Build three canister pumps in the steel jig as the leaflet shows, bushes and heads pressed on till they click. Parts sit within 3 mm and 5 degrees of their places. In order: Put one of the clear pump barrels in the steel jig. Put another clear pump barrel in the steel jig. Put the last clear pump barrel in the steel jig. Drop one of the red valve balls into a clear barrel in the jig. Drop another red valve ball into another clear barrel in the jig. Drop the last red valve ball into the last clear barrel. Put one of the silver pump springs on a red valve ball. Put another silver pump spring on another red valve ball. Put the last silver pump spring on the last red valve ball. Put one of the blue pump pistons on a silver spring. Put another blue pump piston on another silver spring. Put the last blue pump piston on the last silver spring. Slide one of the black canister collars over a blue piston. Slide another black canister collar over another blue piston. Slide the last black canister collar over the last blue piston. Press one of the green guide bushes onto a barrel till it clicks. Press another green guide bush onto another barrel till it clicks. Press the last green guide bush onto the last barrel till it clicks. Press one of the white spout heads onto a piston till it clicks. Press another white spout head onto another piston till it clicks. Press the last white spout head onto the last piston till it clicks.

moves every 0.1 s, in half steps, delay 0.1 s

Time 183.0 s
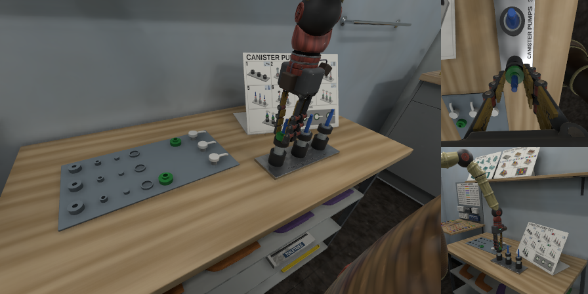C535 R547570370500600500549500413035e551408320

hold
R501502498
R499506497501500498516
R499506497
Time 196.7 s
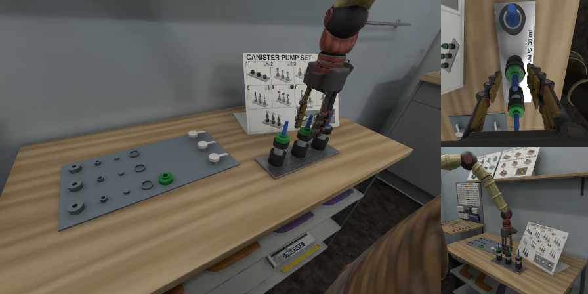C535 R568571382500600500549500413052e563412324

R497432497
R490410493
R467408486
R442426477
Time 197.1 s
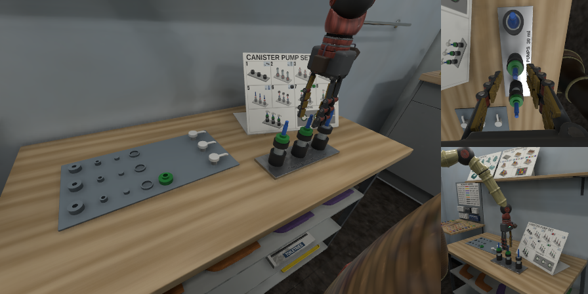C535 R567557381500600501549501413052e561400317

R416462468
R400494465
R392516462
R392522462
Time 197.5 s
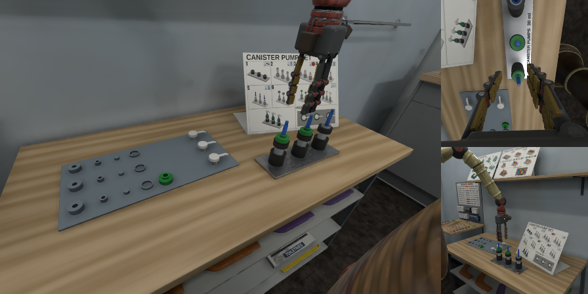C535 R546551374501600500549500413052e550396312

R393524460
R396524459
R395524461
R395524461
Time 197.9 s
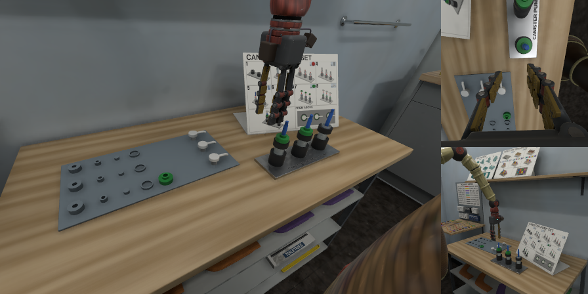C535 R527556367501600500549500413052e537398311

R394524462
R396524463
R394524462
R394524462
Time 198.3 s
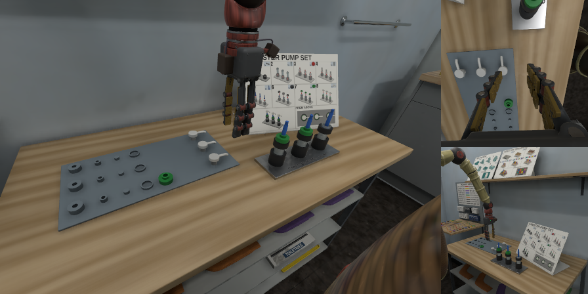C535 R505562359501600500549500413052e523402309

R397524461
R397526461
R399528462
R402534464
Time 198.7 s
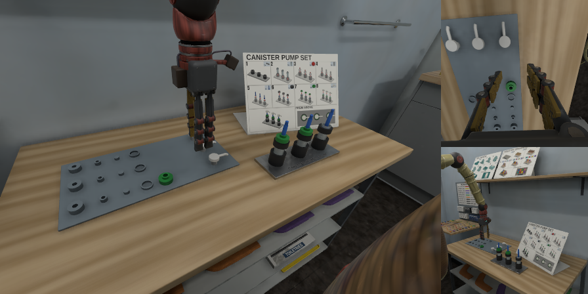C535 R482567351501600500549500413052e509408306

R421554472
R443570480
R472564490
R491542496
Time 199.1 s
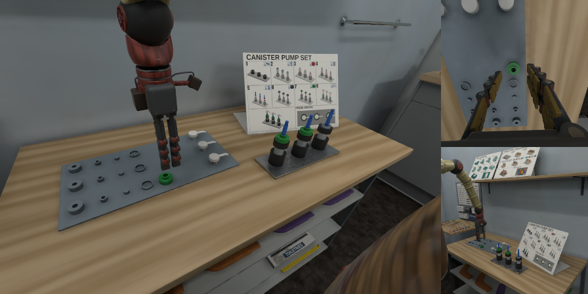C535 R467580345501600500549499413052e498419306

R503518499
hold
hold
R501498498
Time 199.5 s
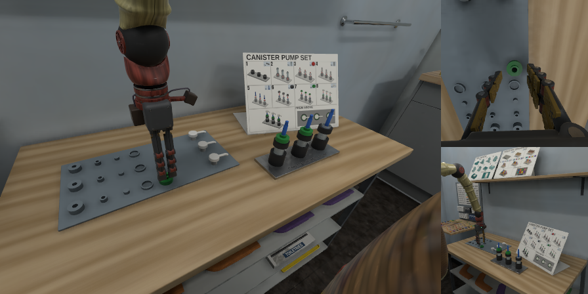C535 R466584345500600500549500413052e498421307

hold
hold
R504496502
R506496501
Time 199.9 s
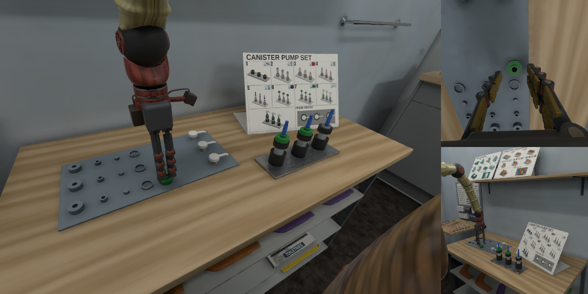C535 R466584345500600500549500413052e497421307

hold
hold
hold
R503504499
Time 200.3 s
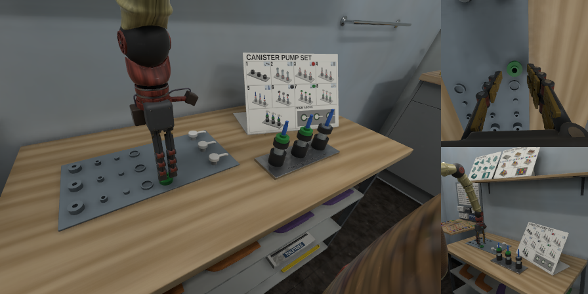C535 R467584345500600500549500413052e498421307

R504514500
R506528501
R504534500
R503530499
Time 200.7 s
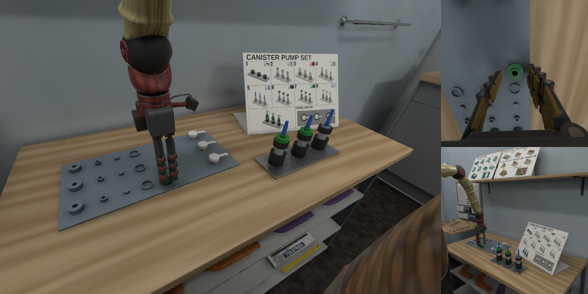C535 R467590346501600500549500413052e497426309

R500518500
R503508499
R503500497
hold
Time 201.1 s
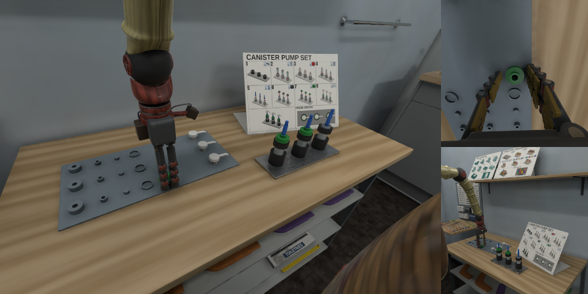C535 R467593346500600500549500413052e496428309

R503496499500500500474
hold
hold
hold
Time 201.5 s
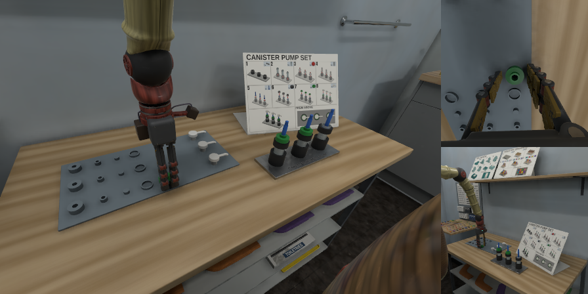C535 R467593346500600500549500413047e496429309

hold
hold
hold
hold
